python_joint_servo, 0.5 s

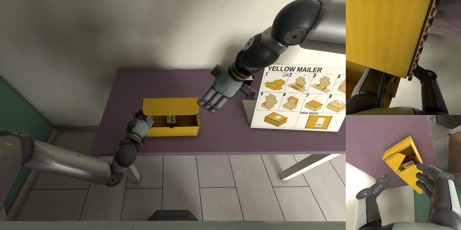R joints 114 49 -104 120 -63 6 9, 524 -133 251, 25 31 -92, -89 44 -10, 56, tips 0 -38 145, 23 37 147, 0 36 147, -23 37 147. L joints 58 37 -126 109 84 -41 -43, 580 122 112, 98 -19 -10, 17 97 -15, 0, tips 0 8 145, 23 -6 146, 0 -8 146, -23 -9 147. Torso joints 718. Base. Head 0 52. Camera 129 -1 657, 61 0 -79, 0 -100 0
right.servo_j([1.983, 0.849, -1.817, 2.093, -1.102, 0.113, 0.160])
right.gripper.move(0.056)
right.move_thumb(0.000, -0.038, 0.145)
right.move_index(0.023, 0.037, 0.147)
right.move_middle(0.000, 0.036, 0.147)
right.move_ring(-0.023, 0.037, 0.147)
left.servo_j([1.007, 0.650, -2.191, 1.909, 1.458, -0.709, -0.744])
left.gripper.move(0.000)
left.move_thumb(0.000, 0.008, 0.145)
left.move_index(0.023, -0.006, 0.146)
left.move_middle(0.000, -0.008, 0.146)
left.move_ring(-0.023, -0.009, 0.147)
torso.move(0.718)
base.move(0.000, 0.000, 0.000)
head.move(0.000, 0.909)

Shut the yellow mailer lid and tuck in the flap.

right.servo_j([2.039, 0.198, -1.933, 1.520, -1.260, 0.495, -0.178])
right.move_ring(-0.023, 0.036, 0.147)
left.servo_j([1.007, 0.651, -2.192, 1.910, 1.459, -0.706, -0.743])
left.move_thumb(0.000, -0.004, 0.139)
left.move_index(0.023, 0.002, 0.143)
left.move_middle(0.000, 0.000, 0.142)
left.move_ring(-0.023, 0.003, 0.141)
